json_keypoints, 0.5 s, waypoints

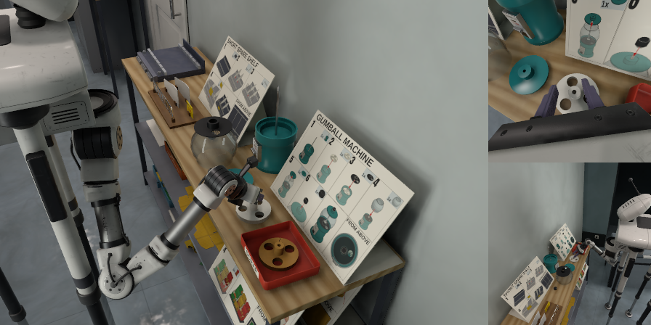R 625 -109 70, 59 39 -71, 55 -84 0, 46. Camera 197 -964 909, 34 72 -60, 91 -42 0
{"arm": {"points": [554.7, -155.2, 155.1, 607.5, -81.3, 70.0, 643.3, -136.4, 69.8]}}

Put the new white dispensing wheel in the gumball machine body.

{"arm": {"points": [556.8, -161.1, 119.1, 608.8, -86.8, 34.1, 645.2, -141.5, 33.8]}}
